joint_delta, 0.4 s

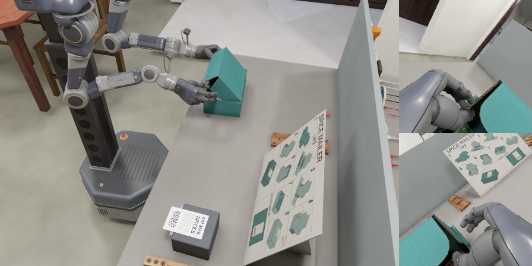R joints -1 -13 -16 112 -39 -34 113, 502 -118 118, 75 53 -40, 58 -82 0, 44, tips 15 17 124, 24 77 126, 6 76 125, -10 39 65, -21 38 58. L joints 32 -13 -45 102 -56 -25 127, 528 108 106, 81 -51 -30, -53 -84 -1, 4, tips 15 -35 125, 24 -55 126, 6 -54 126, -10 -41 59, -21 -41 54. Torso joints 587. Base. Camera 656 -1137 942, -13 69 -72, 98 18 -1

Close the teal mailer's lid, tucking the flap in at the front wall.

R456522637645840302074500t500500500i500500500m500500500r500501501l500501500 L497503501498513497490496t503494499i499505498m500503499r500500500l500500500 B500500500
